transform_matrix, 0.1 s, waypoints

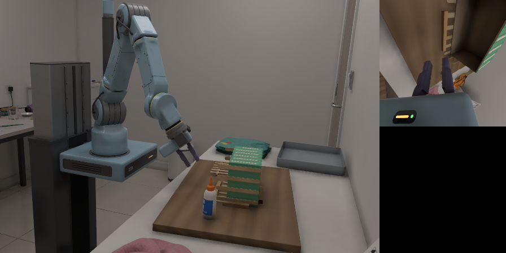R 504 -219 123, 59 8 -81, 75 33 58, 22. Base. Camera 823 -1197 451, -32 92 -22, 94 34 4
matrix: -0.310 0.749 0.586 0.504 0.942 0.326 0.082 -0.219 -0.130 0.577 -0.806 0.123; gripper: 0.022
base: 0.000 0.000 0.000

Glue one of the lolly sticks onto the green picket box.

matrix: -0.776 0.535 0.335 0.484 0.582 0.812 0.052 -0.164 -0.245 0.235 -0.941 0.129
